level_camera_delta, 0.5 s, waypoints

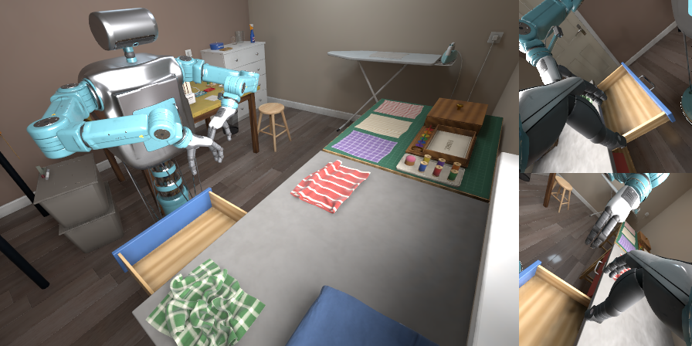R -216 453 704, 2 100 2, 71 -2 71, 82, tips 15 -2 124, 21 95 126, 4 96 125. L -185 455 860, -1 100 -2, 57 2 82, 81, tips 15 1 124, 21 -95 125, 4 -95 125. Base. Camera 1461, -4 58 81, 100 7 0

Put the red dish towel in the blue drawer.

R500584499500500501499t500500500i500500500m500500500 L500584500501500500499t500500500i500500500m500500500 B500500500
